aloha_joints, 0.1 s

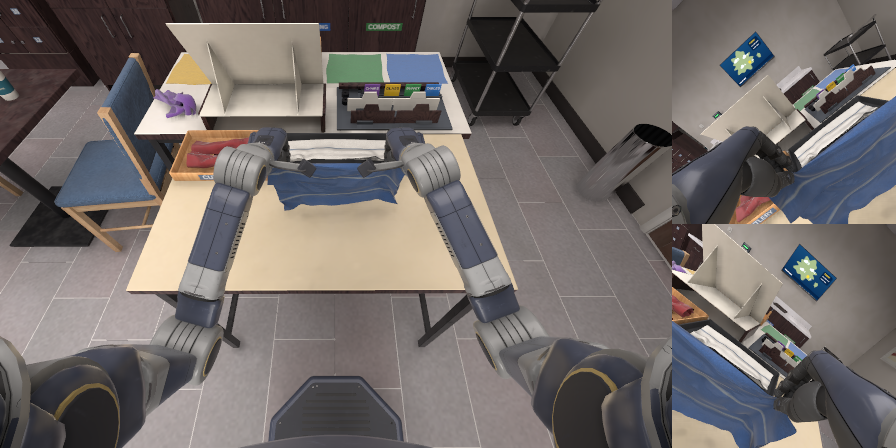R joints 25 31 -45 94 2 -61 24, 620 -129 211, 38 3 -93, 92 7 38, 0, tips 13 38 126, 20 52 126, 3 51 125, -13 47 122, -27 49 110. L joints 11 27 -27 95 -2 -61 15, 620 126 212, 37 -2 -93, -92 7 -38, 0, tips 15 -41 125, 24 -52 126, 4 -51 125, -13 -47 122, -27 -49 109. Torso joints 708. Base. Head 0 56. Camera 105 0 707, 56 0 -83, 0 -100 0
[0.195, 0.472, -0.463, 1.650, -0.028, -1.063, 0.262, 0.00, 0.015, -0.041, 0.125, 0.024, -0.052, 0.126, 0.004, -0.051, 0.125, -0.013, -0.047, 0.122, -0.027, -0.049, 0.109, 0.428, 0.548, -0.783, 1.649, 0.030, -1.057, 0.411, 0.00, 0.013, 0.038, 0.126, 0.020, 0.052, 0.126, 0.003, 0.051, 0.125, -0.013, 0.047, 0.122, -0.027, 0.049, 0.110, 0.708, 0.000, 0.000, 0.000, 0.000, 0.979]

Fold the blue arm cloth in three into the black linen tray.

[0.196, 0.447, -0.461, 1.597, -0.031, -0.988, 0.266, 0.00, 0.017, -0.060, 0.117, 0.020, -0.040, 0.122, 0.004, -0.046, 0.123, -0.013, -0.046, 0.122, -0.027, -0.049, 0.109, 0.427, 0.520, -0.787, 1.596, 0.008, -0.983, 0.414, 0.00, 0.016, 0.060, 0.117, 0.020, 0.038, 0.121, 0.004, 0.046, 0.123, -0.013, 0.048, 0.121, -0.027, 0.049, 0.110, 0.708, 0.000, 0.000, 0.000, -0.001, 0.979]
